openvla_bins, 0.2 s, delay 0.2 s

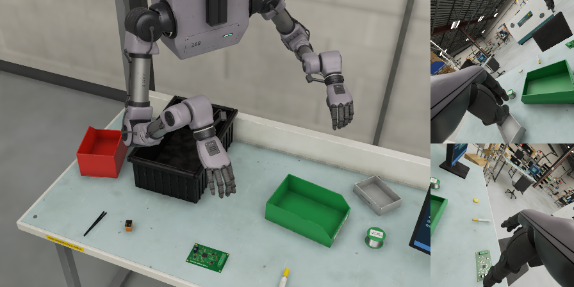R 14 105 1578, 1 77 64, 50 55 -67, 96, tips 15 -12 123, 26 105 124, 5 106 125, -16 106 122, -40 102 103. L 413 -65 1831, 11 93 36, -5 -35 93, 7, tips 13 -35 122, 21 -57 127, 5 -56 126, -11 -54 122, -30 -56 109. Base. Camera 1370, 0 -77 -64

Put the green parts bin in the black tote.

128 128 128 128 128 128 255 128 128 128 128 128 128 128 128 128 128 128 128 128 128 128 121 146 125 128 147 144 91 128 131 128 128 126 127 128 125 128 128 122 128 127 124 128 128 128 128
